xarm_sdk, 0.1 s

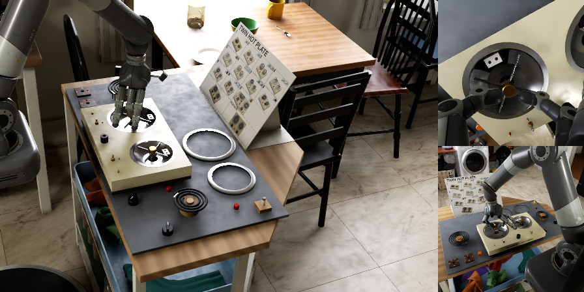R 513 142 959, -9 -10 -99, -54 -83 13, 24, tips 0 -25 158, 30 123 159, 0 22 160, -30 123 159. Base. Camera -41 -1405 2050, 40 70 -59, 89 -45 8
arm.set_servo_cartesian([513.5, 141.9, 959.4, 172.4, 0.9, -33.1])
arm.set_gripper_position(135)
arm.move_thumb(0.0, -25.1, 157.9)
arm.move_index(30.3, 122.8, 158.6)
arm.move_middle(0.0, 22.4, 159.9)
arm.move_ring(-30.3, 122.8, 158.5)
base.move(0.0, 0.0, 0.0)

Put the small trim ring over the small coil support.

arm.set_servo_cartesian([523.4, 125.0, 980.5, 172.5, 0.9, -29.0])
arm.set_gripper_position(92)
arm.move_thumb(0.0, -21.1, 155.8)
arm.move_index(30.3, 121.8, 159.4)
arm.move_middle(0.0, 16.1, 156.7)
arm.move_ring(-30.3, 121.9, 159.4)
base.move(0.1, 0.0, 0.0)
